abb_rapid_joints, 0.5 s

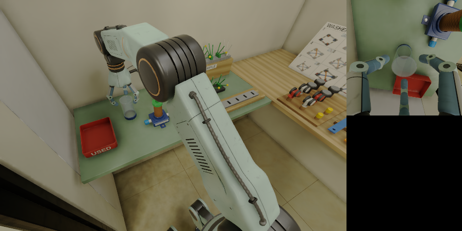R joints 4 32 62 1 74 -153, 590 -37 114, 0 0 -100, -86 51 0, 74, tips 0 -45 147, 39 22 147, -39 23 147. Torso joints 153. Camera 42 158 583, 51 -45 -73, -66 -75 0
MoveAbsJ [3.7,32.3,62.3,0.9,74.2,-153.2], vmax, fine, tool0;
g_MoveTo 73.8;
Set_thumb [0.0,-44.7,146.9];
Set_index [38.9,22.4,146.8];
Set_middle [-39.0,22.6,147.0];
Set_torso [152.6];

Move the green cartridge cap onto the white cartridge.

MoveAbsJ [7.9,23.5,67.7,1.8,77.9,-146.8], vmax, fine, tool0;
g_MoveTo 61.6;
Set_thumb [0.0,-39.3,147.0];
Set_index [33.4,19.1,146.9];
Set_middle [-34.0,19.3,147.0];
